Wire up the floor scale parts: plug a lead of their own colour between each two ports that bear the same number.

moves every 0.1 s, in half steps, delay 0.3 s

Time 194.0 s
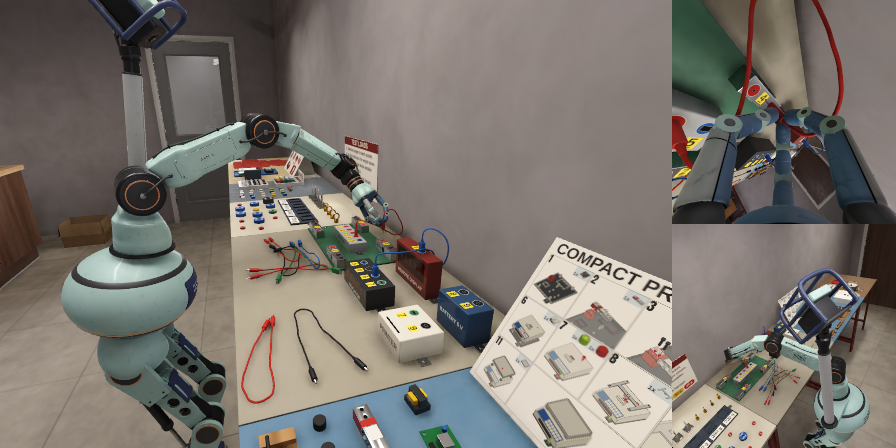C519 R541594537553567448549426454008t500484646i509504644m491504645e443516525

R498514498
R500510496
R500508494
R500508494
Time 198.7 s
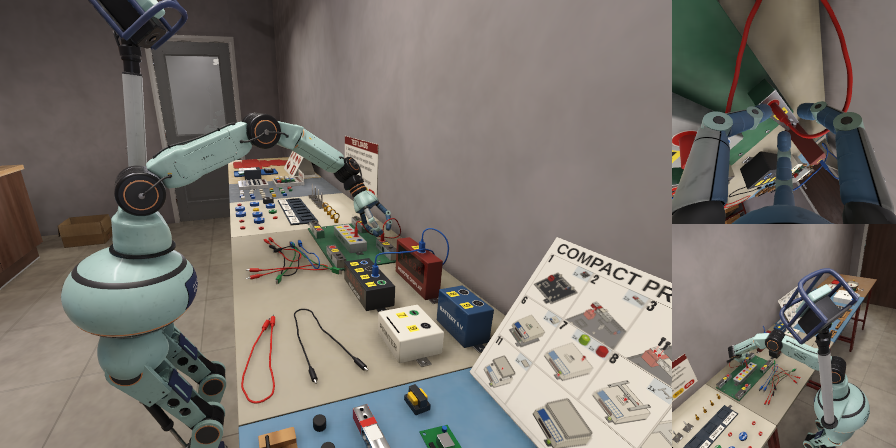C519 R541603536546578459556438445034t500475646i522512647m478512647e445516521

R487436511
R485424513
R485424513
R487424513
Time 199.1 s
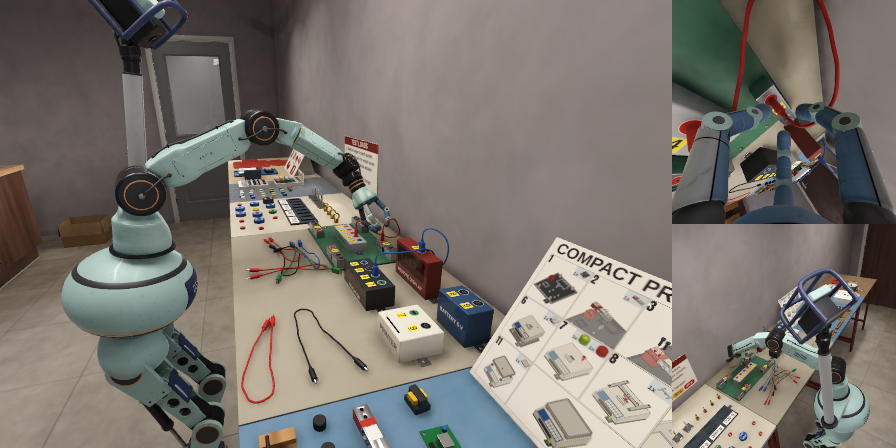C519 R539596537546578459556438444032t500475646i521512647m479512647e443510521

R487430513
R491458507
R498488502
hold
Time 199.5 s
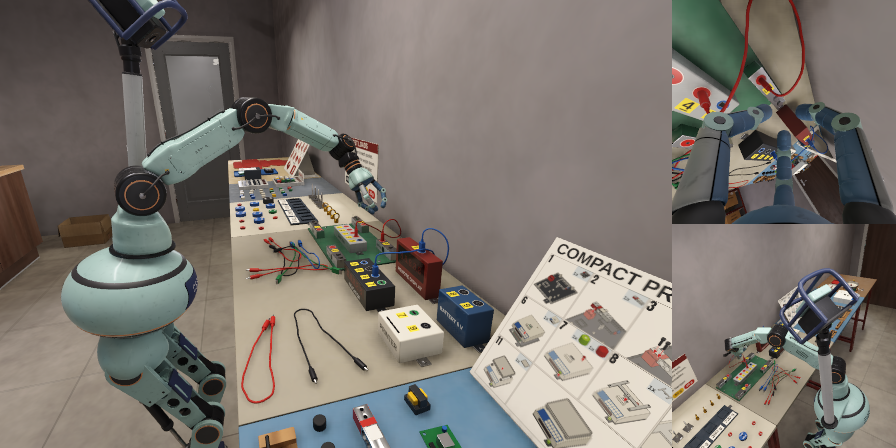C519 R536579540546579459556438445032t500476646i521512647m479512647e438502520

hold
hold
Rt500492503i507504503m493504503
Rt500473506i523513505m477513505
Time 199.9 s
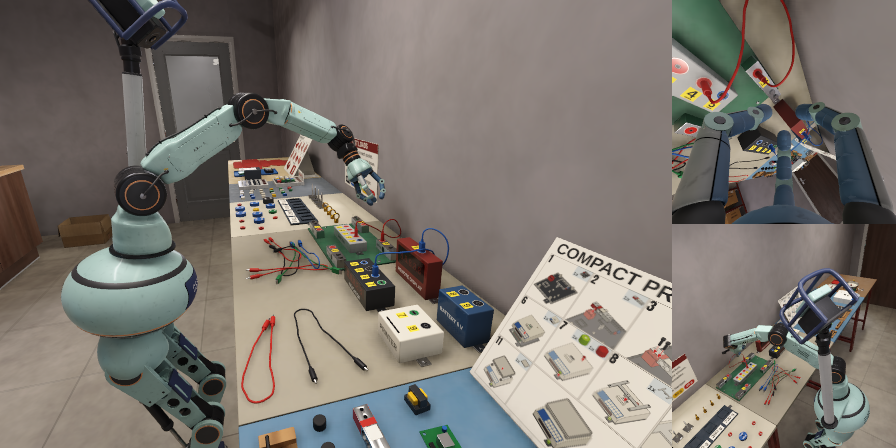C519 R535576541546579459556438445032t500476646i521512647m479512647e438502520

Rt500458503i539523502m461523502
Rt500454497i542524497m458524497
Rt500469495
Rt500484496
hold
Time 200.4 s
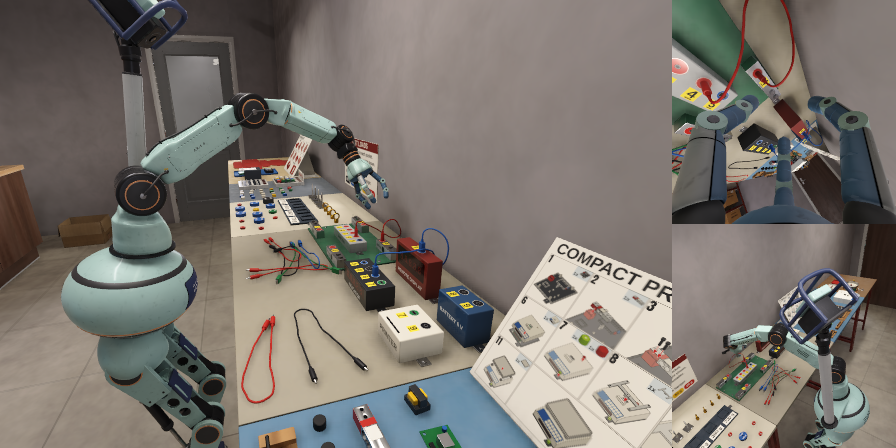C519 R535576541546579459556438445098t500442652i549529652m451529652e438502520

Ri502501499m498501499
hold
R496498498t500505500i495497500m504497500
R483494487502502502500t500513500i490494500m510494500
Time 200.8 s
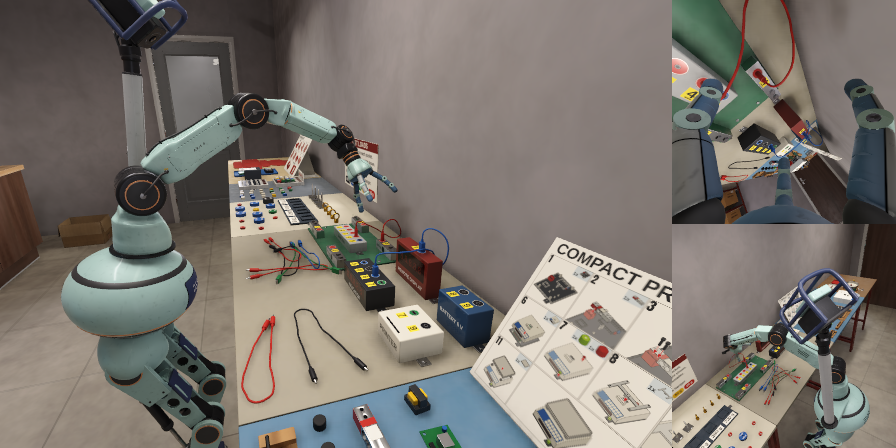C519 R535576541546579459556438445142t500419647i570540647m430541647e438502520

R466492471505504508500i490494500m510495500
R446500450515508513500t500509499i491495499m509495499
R429512433525516518500t500506499i491495499m509495499
R419520426531522520500t500505500i490495500m509495500
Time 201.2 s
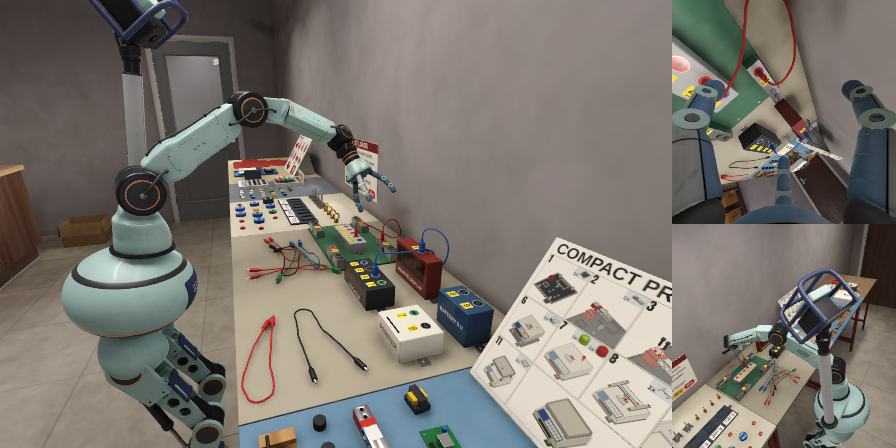C519 R533575539545580459556440443129t500428647i563536647m437536647e435497518

R419526426533524518500t500505500i489494500m510494500
R423530428531528514500t500507500i489494500m510494500
R425532430531534514500t500508500i490494500m510494500
R425536432529536512500t500508500i490494497m510494499
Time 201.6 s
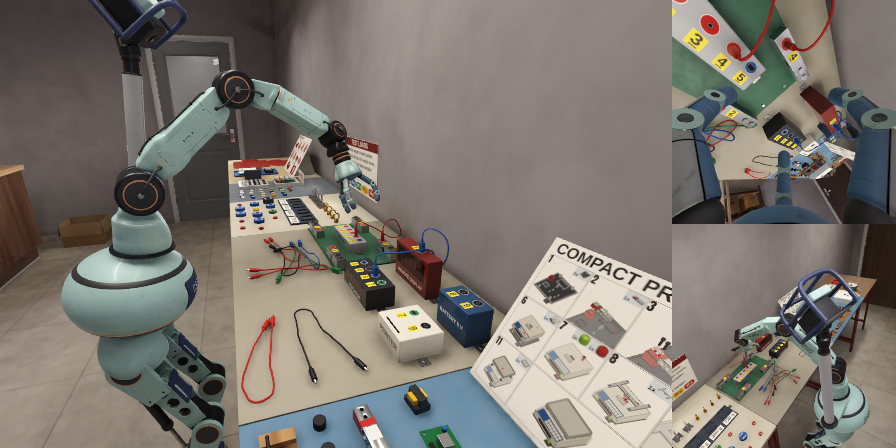C519 R516579525530591471554459427106t500436647i551530647m448530647e428482505

R425538432527538512500t500508500i490494493m510494494
R423542432525542512500t500509500i489493489m510494491
R425546432521542510500t500509500i489494489m511493488
R428552437515540511500t500512494i490494493m510494491
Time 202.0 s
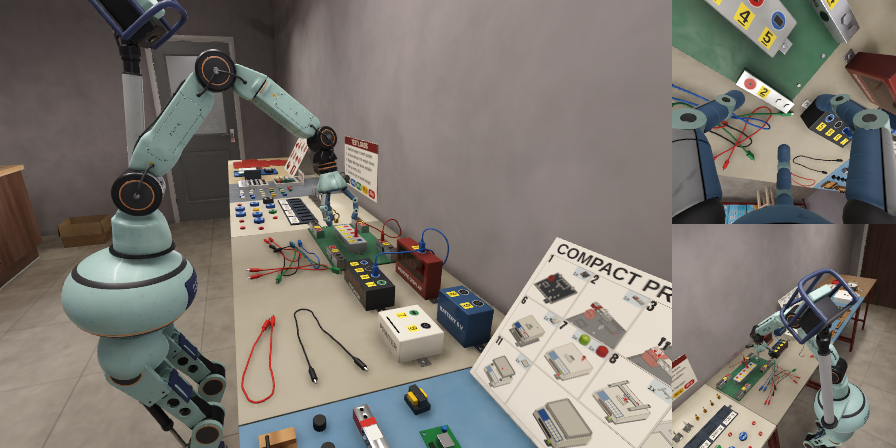C519 R499587510516598487536482408080t500445647i538522645m460523646e422474494

R434558441511536513500t500512490i491495497m510495495
R455552459507524513500t500512488i490494499m509495498
R478540478501510510500t500511491i495497499m505497499
R490522493t500509496i495497500m505497500
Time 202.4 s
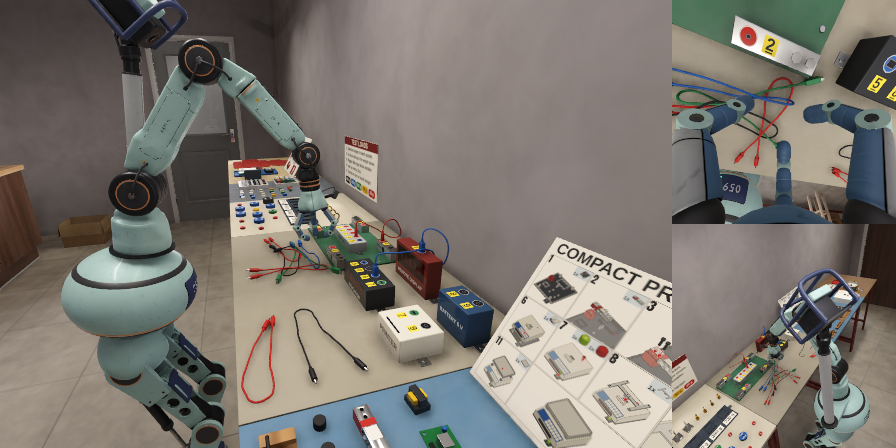C519 R481599494505600499503499400047t500461641i524514633m475514633e420472487

Rt500507499m504498500
Rt500505500
Rt500504500m502499500
Rt500503499i499499499
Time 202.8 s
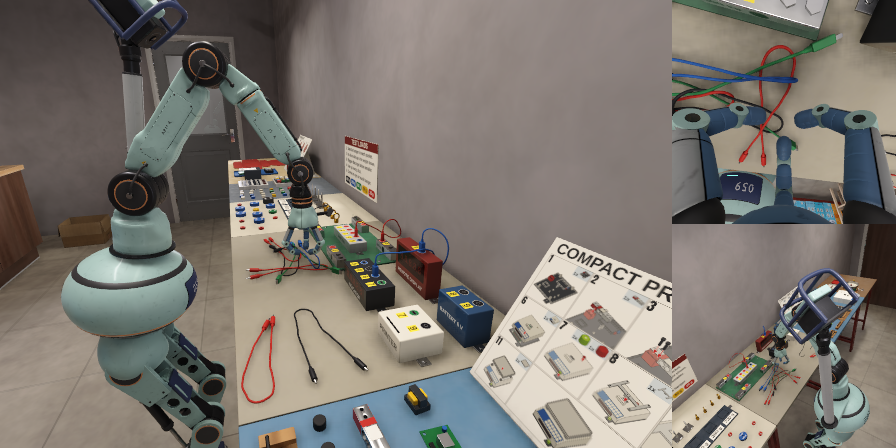C519 R478605492500600500498500400030t500473633i517510633m481511633e423474486

Rt500506497i494496496m505497496
Rt500504500i500500499m501500500
Rt500504498i495497497m505497497
R500504500t500499501i502502502m498501502
